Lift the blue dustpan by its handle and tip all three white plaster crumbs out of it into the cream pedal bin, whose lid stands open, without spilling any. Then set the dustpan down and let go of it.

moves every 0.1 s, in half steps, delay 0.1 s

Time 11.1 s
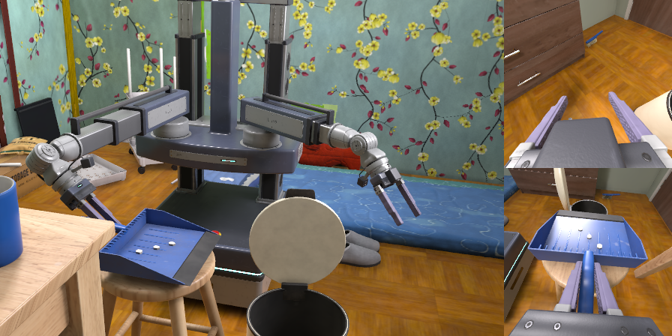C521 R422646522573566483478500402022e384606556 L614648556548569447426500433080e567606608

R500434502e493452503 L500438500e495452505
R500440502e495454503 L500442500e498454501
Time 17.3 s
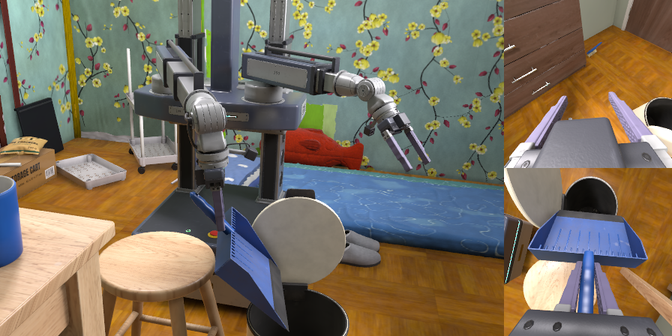C521 R487629495515599501504500400022e471567519 L615611556548570447426500433080e568567607

R437472506501502461500
R434466509501504461500
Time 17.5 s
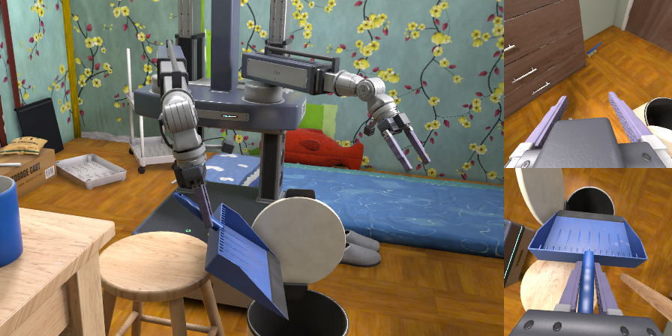C521 R481627495529596501504500400022e458567519 L615611556548570447426500433080e568567607

R433462513501504461500
R426456520501506461500
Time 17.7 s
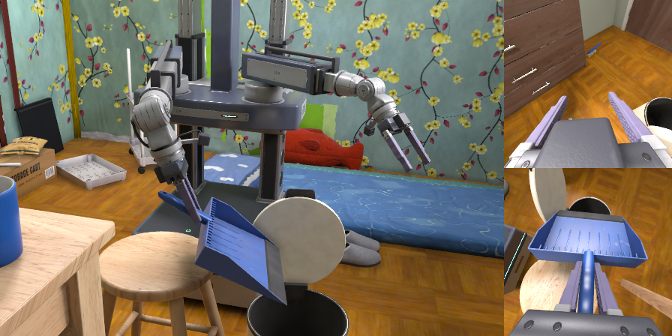C521 R474624496541591501502500400022e445567521 L615611556548570447426500433080e568567607

R422452527500508463500
R416454536500510465500
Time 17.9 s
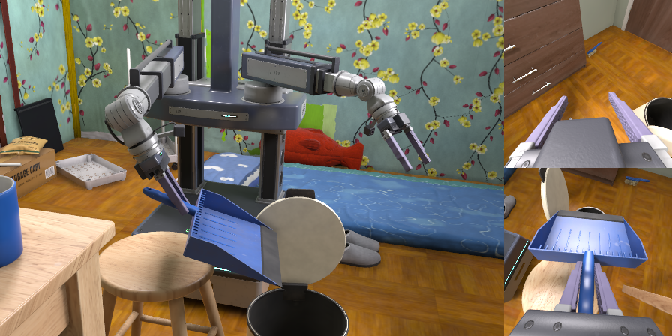C521 R469621497551586500501500400022e433567523 L615611556548570447426500433080e568567607

R412456543499510469500
R409462548498512475500
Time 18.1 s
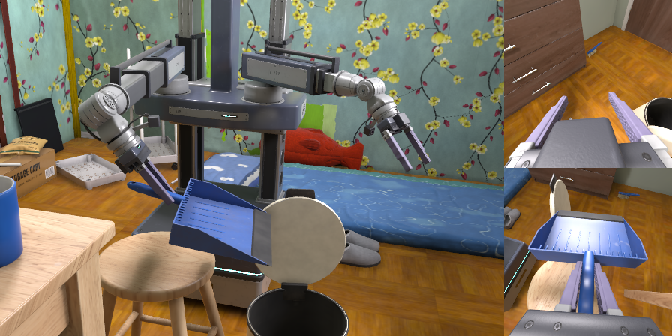C521 R461616500561579499498500400022e420567527 L615611556548570447426500433080e568567607

R408468550498514481500
R406478552499516487500
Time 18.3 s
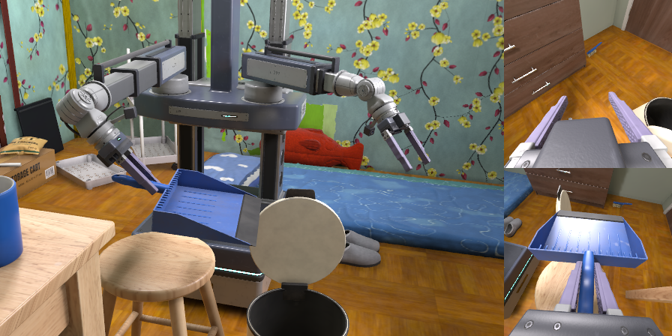C521 R449611506570571495493500400022e409567534 L615610556548570447426500433080e568567607

R407484554498514491500
R418490551499512496500 L500498500
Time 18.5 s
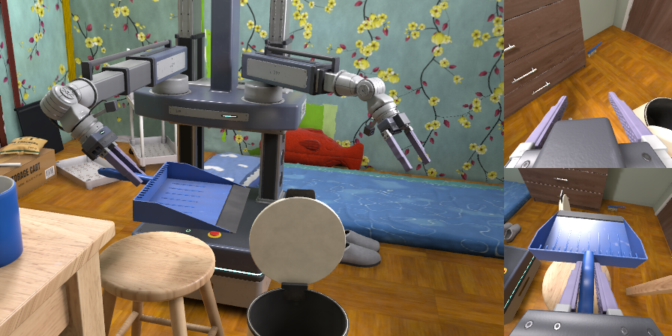C521 R442610510572568492489500401022e399567541 L615610556548570447426500433080e568567607

R428494545500512498500
R443496534500510498500
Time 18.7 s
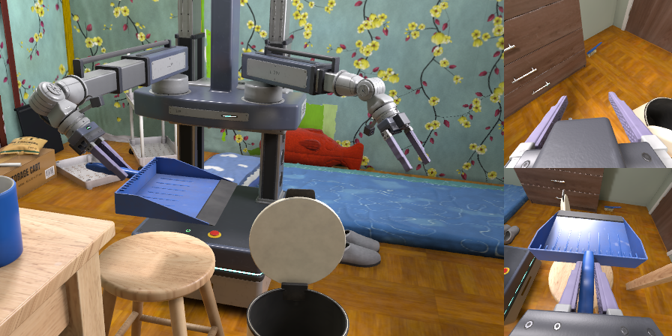C521 R431608516573567487483499401022e392567549 L615610556548570447426500433080e568567607

R455496526500508498500
R476496515
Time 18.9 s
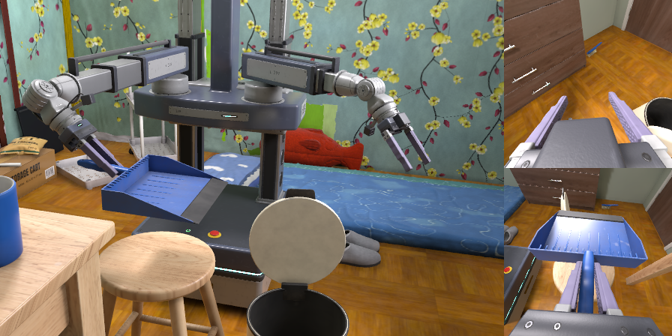C521 R425609520573567484479500402022e387567554 L615610556548570447426500433080e568567607

R492496506
hold
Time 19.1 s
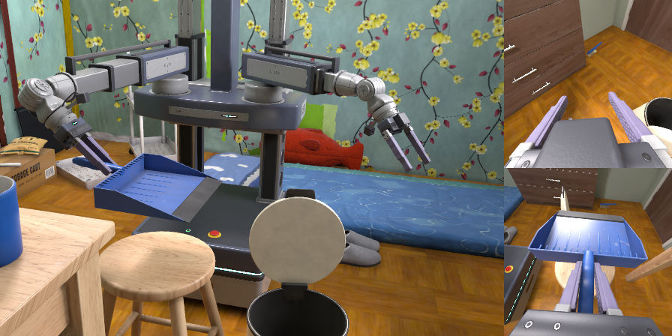C521 R422609522572567483477500403022e384567556 L615610556548570447426500433080e568567607

R500494500499500498500
hold
R498498500 L500500500
R498506500e496512499 L500508500e498512501
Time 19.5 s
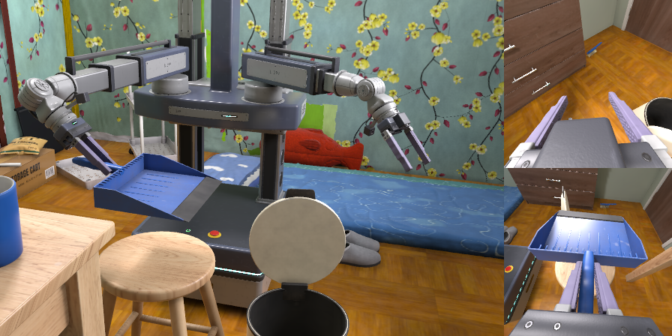C521 R422609522572567483478499403022e384567556 L615610556548570447426500433080e568567607

R500518500499500496500e496524499 L500522502e498524501
R500532502e498538501 L500534502e498538501
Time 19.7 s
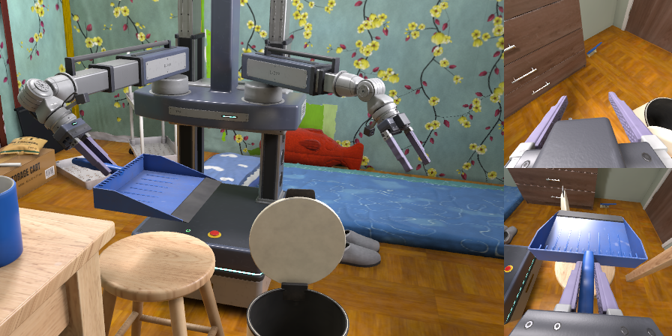C521 R422609522572567483478499403022e384567556 L615611556548570447426500433080e568567607

R500544502e500544500 L500546500e500544500
R500552500e502548499 L500554500e503548495
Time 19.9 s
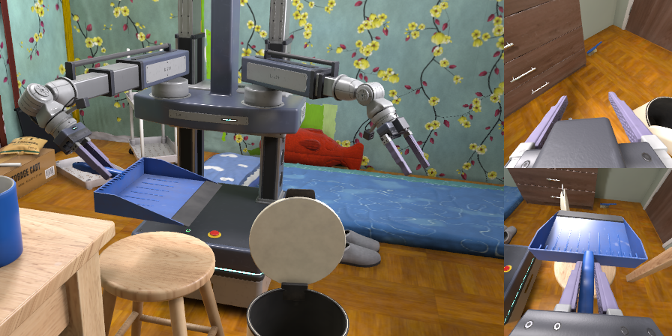C521 R422613522573566483478499403022e384571556 L615615556548570447426500433080e567571608

R500558500e505548497 L500560500e504548493
R500554500e502548499 L500554502e501548496
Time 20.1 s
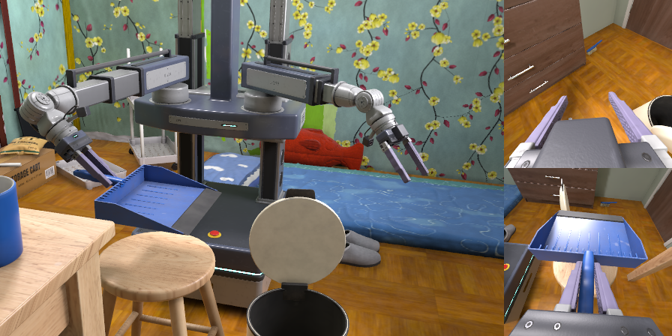C521 R422618522572567483478499403022e384576556 L615620556548570447426500433080e568576607

R500550500e500546500 L500552500e500546498
R500548500e498548500 L498550500e498548500
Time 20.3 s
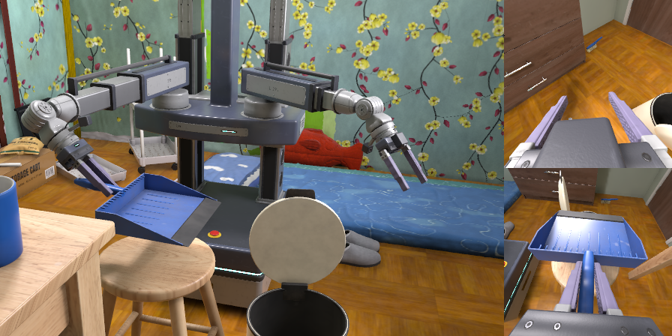C521 R422624522571568483478500403022e385581556 L615626556547571448426500433080e568581607

R500552502e500548500 L500554500e500548498
R500550502e500546500 L500552502e500546500
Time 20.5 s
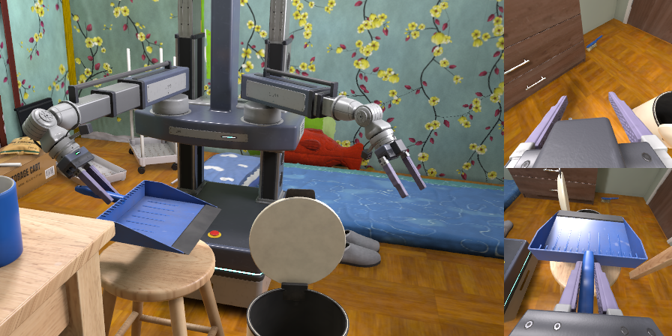C521 R422627522572568483478499403022e385586556 L615629556547571448426500433080e568586607

R500550500e500548500 L500552500e500548498
R500548500e499548498 L500550500e498548500
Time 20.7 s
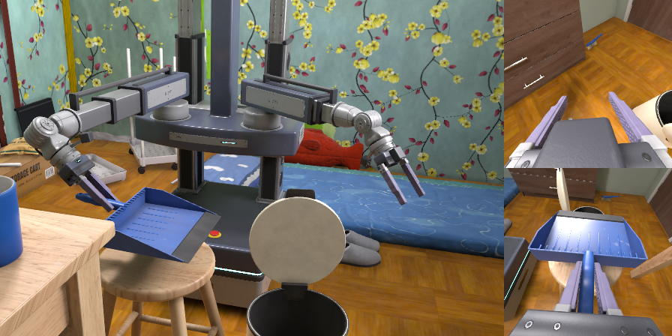C521 R422632522571568483478500403022e385591556 L615634556547571448426500433080e568591607

R500548500e498546500 L500550500e500546500
R498550501e498548500 L500552502e500548500
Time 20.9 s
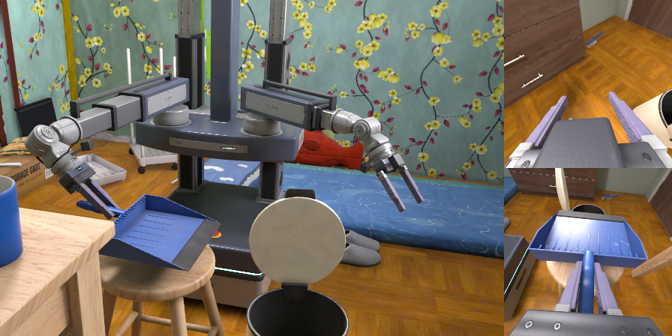C521 R422639522572568483478499403022e385596556 L615641556547571448426500433080e568596607

R498550500e498548500 L500550500e500548500
R500550500e498548500 L500550500e500548500
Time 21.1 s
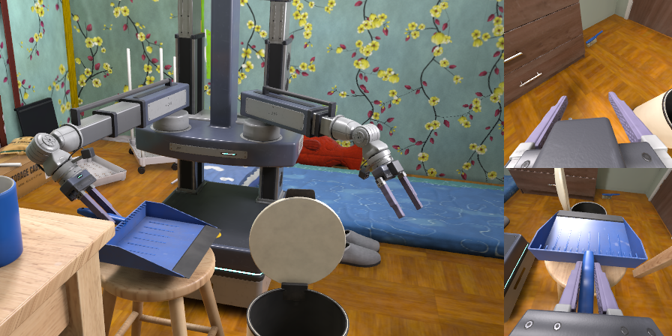C521 R422643522572568483478499403022e385601556 L615646556547571448426500433080e568601607

R500544500e498548500 L500546500e498548501
R500534500e494546501 L498538501e495546505
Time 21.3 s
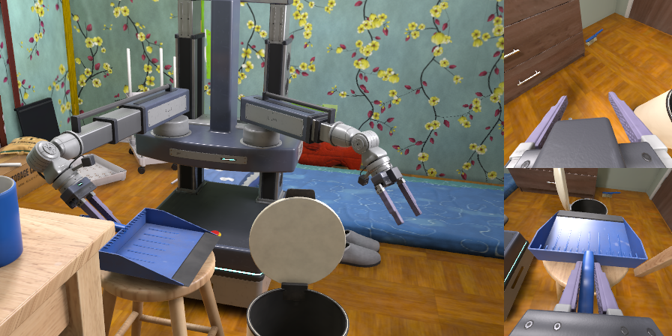C521 R422649522572568483478500403022e385606556 L615651556547571448426500433080e568606607

R498522501e494532501 L498524501e495532503
R500508502
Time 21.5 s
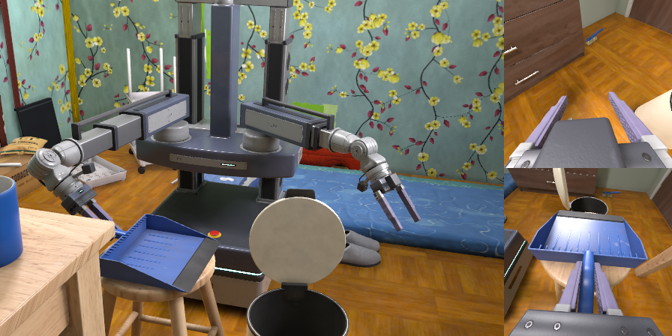C521 R422653522573567483478499403022e384611556 L615655556548570447426500433080e568611607

L500498500
hold
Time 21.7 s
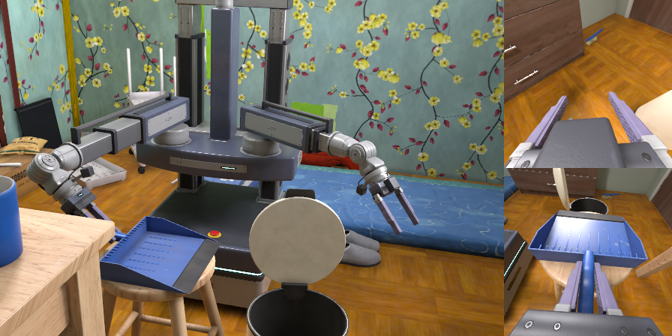C521 R422654522574565483477500403022e384613556 L614656556548569447426500433080e567613608

hold
hold
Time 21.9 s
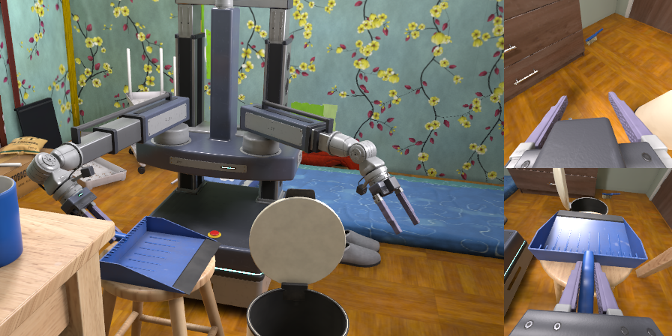C521 R422654522573566483477500403022e384613556 L614656556548570447426500433080e567613608

R500500500500500502528
hold
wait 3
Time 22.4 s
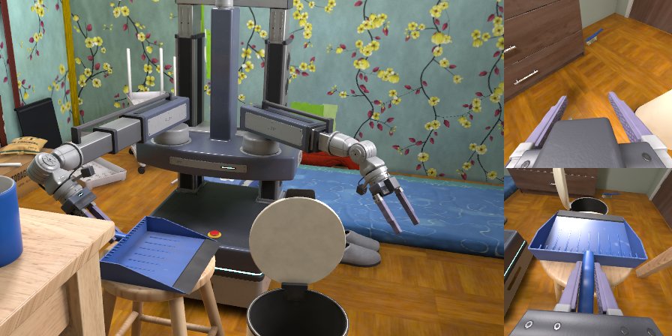C521 R422654522573566483477500403022e384613556 L614656556548570447426500433080e567613608

hold
hold
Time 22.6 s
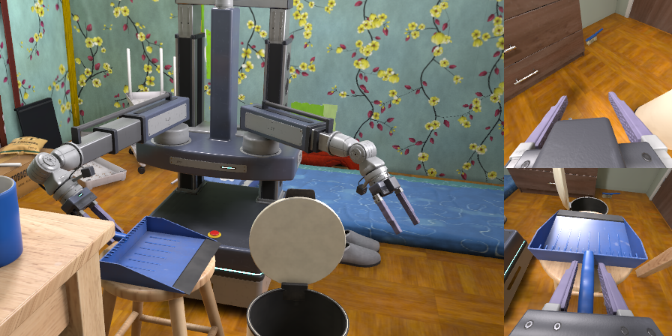C521 R422654522573566483477500403043e384613556 L614656556548570447426500433080e567613608

hold
R487496503500500498530
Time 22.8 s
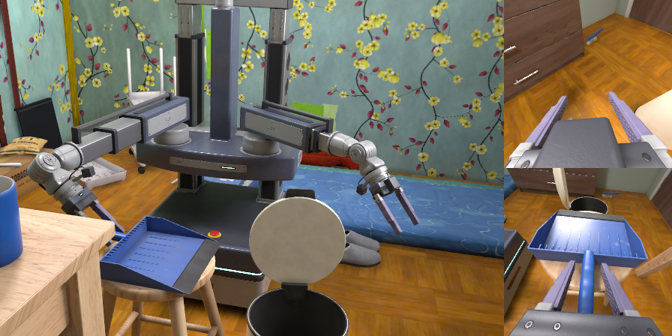C521 R422654522573566483477500403050e384613556 L614656556548570447426500433080e567613608

R465494508
R437490514499500494500
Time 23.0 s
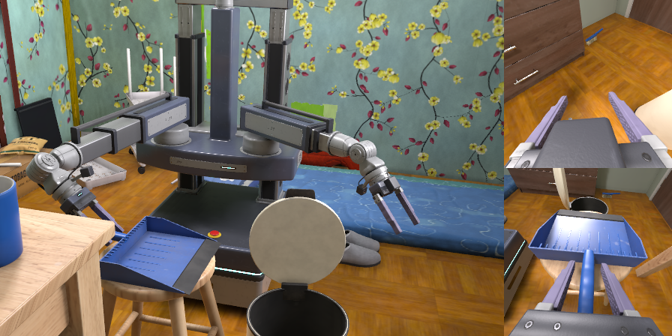C521 R420654522573566483477500403050e383613556 L614656556548570447426500433080e567613608

R415484519498500491500
R400482522496500491500
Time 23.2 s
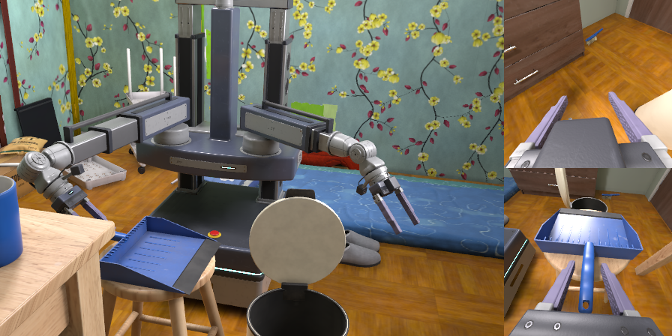C521 R413653524575564483477500403053e378613557 L614656556548570447426500433080e567613607

R396482523498500491500
R396482523498500491500
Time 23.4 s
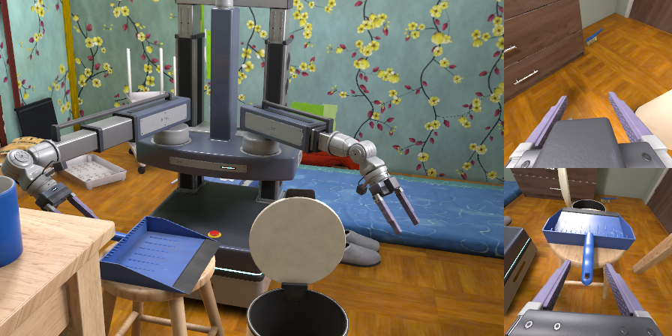C521 R403651526577561482477499403071e368613560 L614656556548570447426500433080e567613608

R396482523498498491500
R409484522498498491500
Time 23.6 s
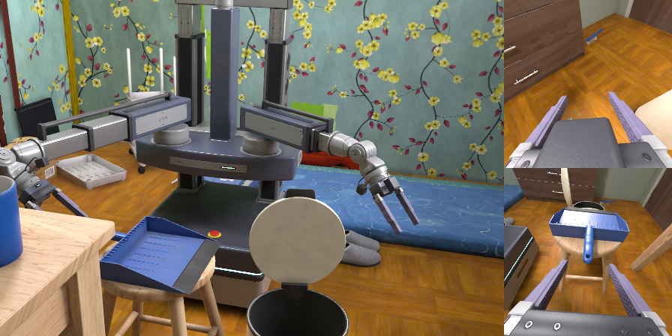C521 R392649528579559481477499403080e358613561 L614656556548570447426500433080e567613608

R424486519499500494500
R450490513499500496500
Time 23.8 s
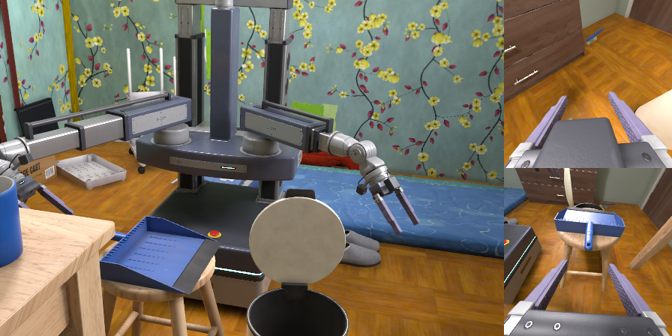C521 R383648531581556481478500402080e348613563 L614656556548570447426500433080e567613608

R476494507
hold
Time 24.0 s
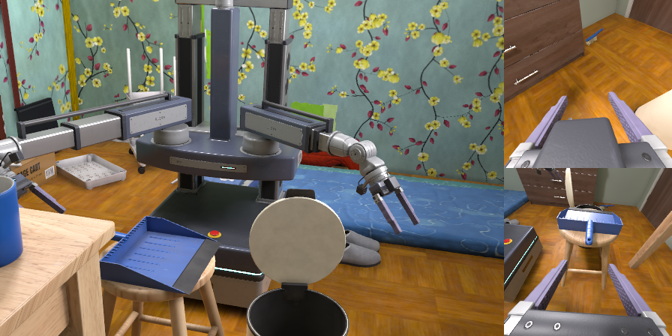C521 R379647532581555481478499403080e343613564 L614656556548570447426500433080e567613608

hold
hold
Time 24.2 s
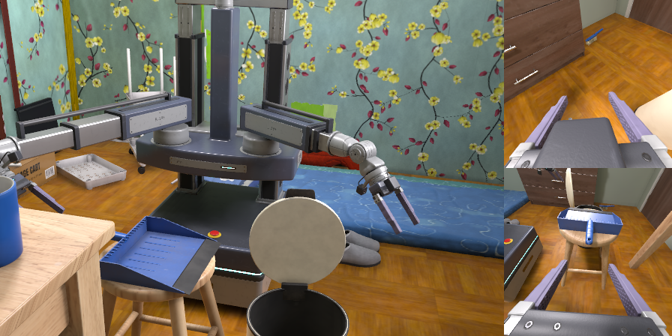C521 R379647532581555481478499402080e342613564 L614656556548570447426500433080e567613607

hold
hold
